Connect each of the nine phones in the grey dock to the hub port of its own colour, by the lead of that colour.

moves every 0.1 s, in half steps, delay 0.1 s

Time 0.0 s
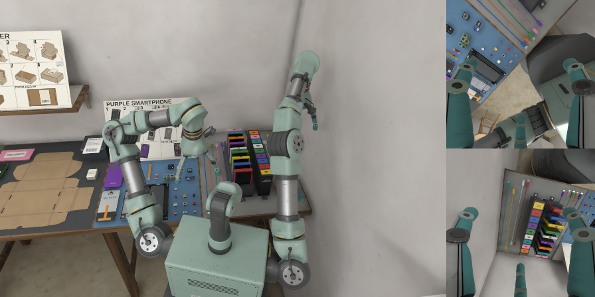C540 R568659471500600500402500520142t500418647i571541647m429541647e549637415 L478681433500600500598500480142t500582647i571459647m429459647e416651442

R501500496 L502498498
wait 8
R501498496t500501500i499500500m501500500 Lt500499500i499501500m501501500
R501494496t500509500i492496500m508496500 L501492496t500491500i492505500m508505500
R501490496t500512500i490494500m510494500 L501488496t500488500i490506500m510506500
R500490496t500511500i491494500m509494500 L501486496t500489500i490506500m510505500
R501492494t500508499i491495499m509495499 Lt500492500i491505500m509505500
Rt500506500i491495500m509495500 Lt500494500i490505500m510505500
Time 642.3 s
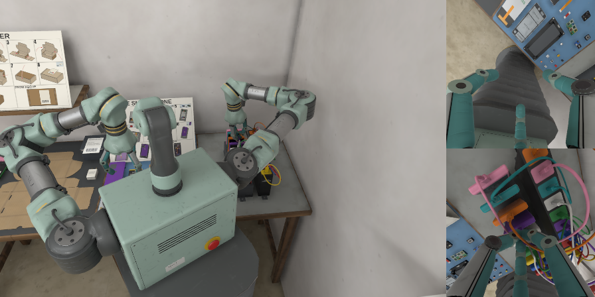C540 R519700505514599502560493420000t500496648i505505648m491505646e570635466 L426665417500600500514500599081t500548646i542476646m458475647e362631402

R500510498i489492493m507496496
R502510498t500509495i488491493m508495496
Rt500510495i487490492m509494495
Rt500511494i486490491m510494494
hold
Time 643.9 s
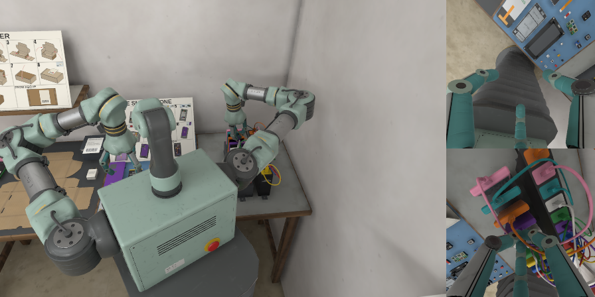C540 R519701506514599503560494420000t500496647i505505647m491506645e570635467 L425665417500600500514499599081t500548646i542476646m458475647e362631402

hold
R509530495
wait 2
R507524495
R505518495
R504510498
R502504498t500510495
R502500498t500504496i492493494m506496496e494490503
Rt500494499i502499498m499500500e496494502
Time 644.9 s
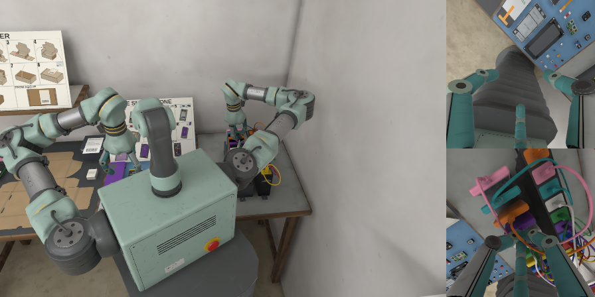C540 R519701506514599502560493420000t500496647i505505648m491506645e570635467 L425665417500600500514500599081t500548646i542476646m458475647e362631402

R501500496t500488500i509503499m495502501
Rt500488500i510504500m494504502
R500496496i509505500m493504502
Ri504502500
R498492496m498501500
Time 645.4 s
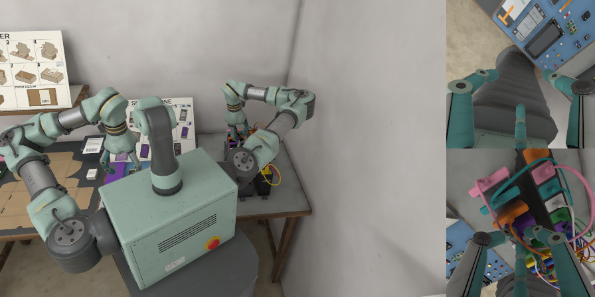C540 R519701506514599502560493420017t500483647i514508646m486508646e570635466 L426665417500600500514500599081t500548646i542476646m458475647e362631402

R498490496m499501500
R499484494
R499476494
R500468496
R500458496t500495500i504502500m495503500
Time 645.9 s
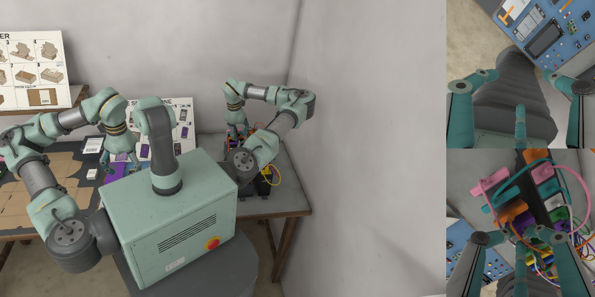C540 R519700505514599502560493420020t500482646i515509646m485509646e570634466 L426665417500600500514500599081t500548646i542476646m458475647e362631402

R498448498t500492500i507504500m491505500
R498444498m490506500
R498452498m494504500
R498468498m499501500
Rm502499500
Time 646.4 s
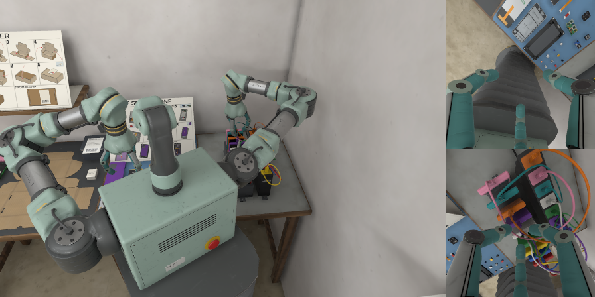C540 R519691506513599502560493420037t500475646i522512646m476514646e570632466 L426665417500600500514500599081t500548646i542476646m458475647e362631402

hold
hold
hold
hold
R501484496t500495500i504503500m496502500
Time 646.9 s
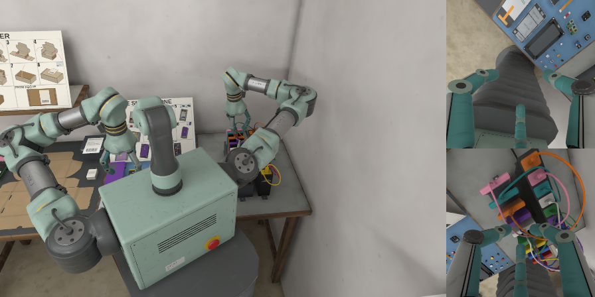C540 R519690506514599502560493420036t500474646i522513646m478513646e570631466 L426665417500600500514500599081t500548646i542476646m458475647e362631402

R501470496t500488500i510506500m490506500
R504442498
R508420497500504500500t500497500i503502500m497501500
R513406494498514500500t500494500i506504500m494503500
R523402491498530500500t500486500i512507500m488507500
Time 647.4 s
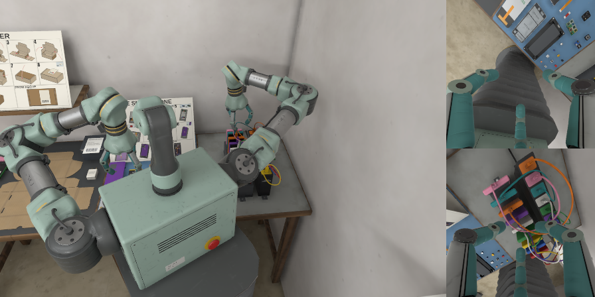C540 R519681506513599502559493420055t500464647i531518646m470518646e570629465 L426665417500600500514500599081t500548646i542476646m458475647e362631402

R533406488496548502500t500478500i520511500m480511500
R542410485494564503500t500474500i523513500m477513500
R548416482493574505500i518510500m482510500
R552418481493578505500
R552418481495580505500
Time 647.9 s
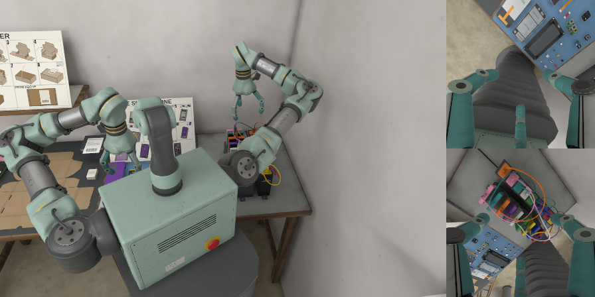C540 R526664504510599494528492404114t500435647i556532647m444532647e572624463 L426665417500600500514500599081t500548646i542476646m458475647e362631402

R552420481495578505500
R546426482494570503500
R538438483494560503500
R527456487496542500500
R515474490
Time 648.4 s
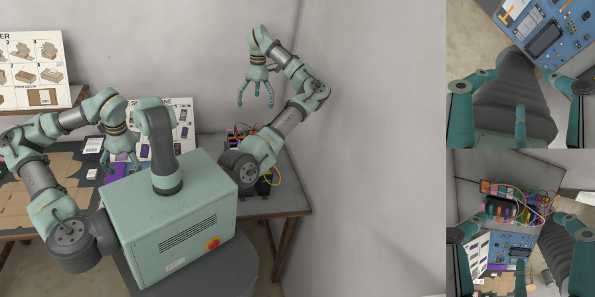C540 R535651501503599487481488403118t500433647i558533647m442533647e575619458 L426665417500600500514500599081t500548646i542476646m458475647e362631402

R507486495500512500500
R503492496500504500500
hold
hold
hold
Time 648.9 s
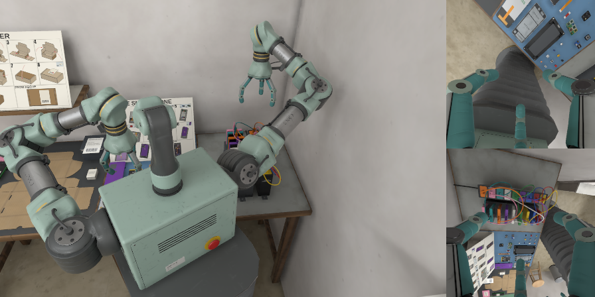C540 R537649500501599486473487404118t500433647i558533647m442533647e576618457 L426665417500600500514500599081t500548646i542476646m458475647e362631402

hold
hold
hold
hold
hold
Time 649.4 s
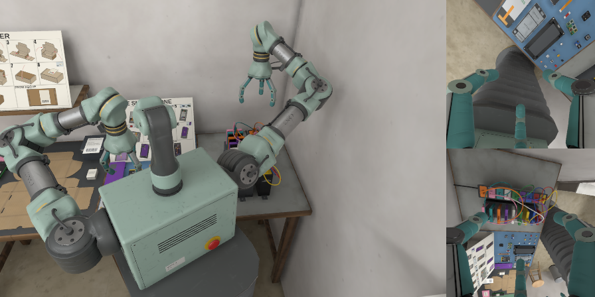C540 R537649500502599486473487404118t500433647i558533647m442533647e576618457 L426665417500600500514500599081t500548646i542476646m458475647e362631402

hold
hold
hold
hold
hold
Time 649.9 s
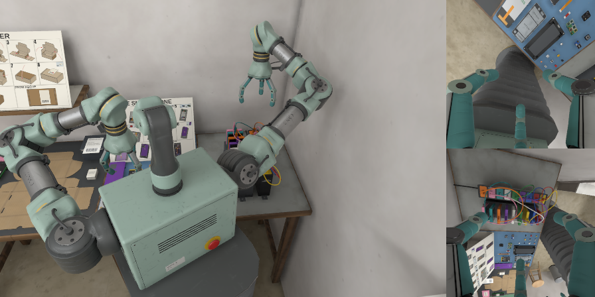C540 R537649500502599486473487404118t500433647i558533647m442533647e576618457 L426665417500600500514500599081t500548646i542476646m458475647e362631402

done
